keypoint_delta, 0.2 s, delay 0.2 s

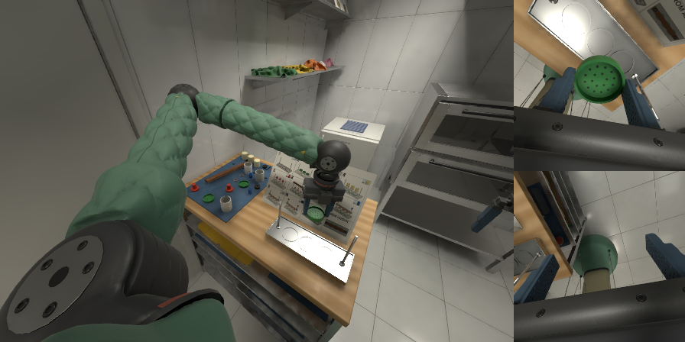R 565 342 219, 0 100 0, 74 0 -67, 110. L 193 433 390, -1 100 0, 99 1 -13, 59. Base. Head 42 34. Camera 1542, 0 57 82, 100 1 0

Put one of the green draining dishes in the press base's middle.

R498500501 L498599500497500502506501501 B500500500
